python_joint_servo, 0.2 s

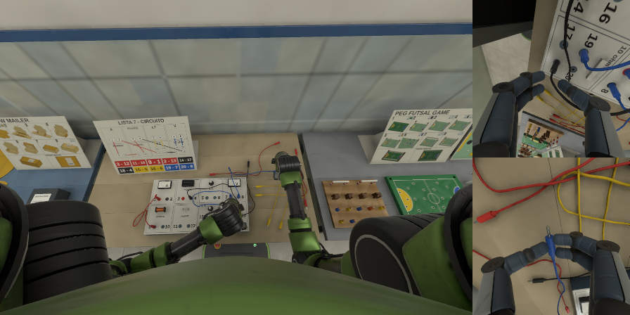R joints -4 -10 105 -8 -55 -168, 465 -208 49, 0 0 -100, -99 11 0, 6, tips 0 -12 129, 12 11 130, -12 12 130. L joints -61 -24 125 -24 -83 -99, 220 -19 102, -15 -27 -95, 95 24 -22, 19, tips 0 19 145, 12 -18 147, -12 -17 147. Torso joints 716. Base. Head 0 62. Camera 95 0 905, 47 0 -88, 0 -100 0
right.servo_j([-0.067, -0.178, 1.825, -0.140, -0.962, -2.924])
right.gripper.move(0.006)
right.move_thumb(0.000, -0.012, 0.129)
right.move_index(0.012, 0.011, 0.130)
right.move_middle(-0.012, 0.012, 0.130)
left.servo_j([-1.071, -0.425, 2.185, -0.419, -1.457, -1.736])
left.gripper.move(0.019)
left.move_thumb(0.000, 0.019, 0.145)
left.move_index(0.012, -0.018, 0.147)
left.move_middle(-0.012, -0.017, 0.147)
torso.move(0.716)
base.move(0.000, 0.000, 0.000)
head.move(0.000, 1.082)

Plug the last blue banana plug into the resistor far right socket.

right.servo_j([-0.099, -0.147, 1.845, -0.164, -1.059, -2.883])
right.gripper.move(0.000)
right.move_thumb(0.000, -0.008, 0.127)
right.move_index(0.012, 0.006, 0.127)
right.move_middle(-0.012, 0.008, 0.128)
left.servo_j([-1.054, -0.443, 2.226, -0.413, -1.471, -1.760])
left.gripper.move(0.020)
